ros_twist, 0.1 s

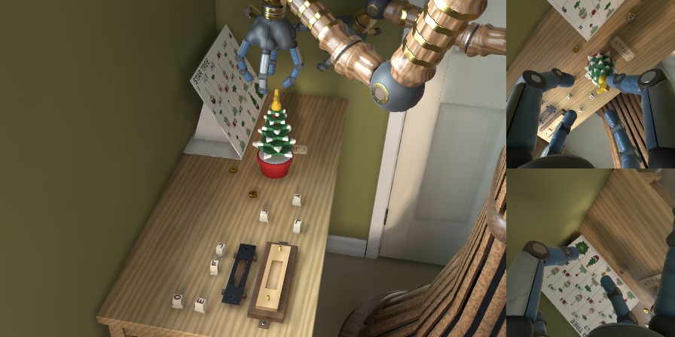R 558 -422 232, 58 -22 -78, -3 96 -29, 59, tips 0 -39 178, 146 0 158, 0 40 179, -146 0 157. L 599 -49 325, 7 -1 -100, 23 -97 3, 80, tips 0 50 179, 49 0 179, 0 -50 179, -50 1 179. Base. Camera 69 1177 1034, 34 -72 -60, -91 -42 0

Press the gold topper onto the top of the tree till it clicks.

right_twist: {linear: {x: 0.000, y: 0.005, z: 0.002}, angular: {x: 0.00, y: 0.00, z: 0.00}}
right_gripper: {position: 0.060}
right_thumb: {thumb_x: 0.000, thumb_y: 0.000, thumb_z: 0.000}
right_index: {index_x: 0.000, index_y: 0.000, index_z: 0.000}
right_middle: {middle_x: 0.000, middle_y: 0.000, middle_z: 0.000}
right_ring: {ring_x: 0.000, ring_y: 0.000, ring_z: 0.000}
left_twist: {linear: {x: 0.120, y: 0.194, z: 0.030}, angular: {x: -0.01, y: -0.57, z: 0.00}}
left_gripper: {position: 0.080}
left_thumb: {thumb_x: 0.000, thumb_y: 0.000, thumb_z: 0.000}
left_index: {index_x: 0.000, index_y: 0.000, index_z: 0.000}
left_middle: {middle_x: 0.000, middle_y: 0.000, middle_z: 0.000}
left_ring: {ring_x: 0.000, ring_y: 0.000, ring_z: 0.000}
cmd_vel: {linear: {x: 0.000, y: 0.000}, angular: {z: 0.00}}
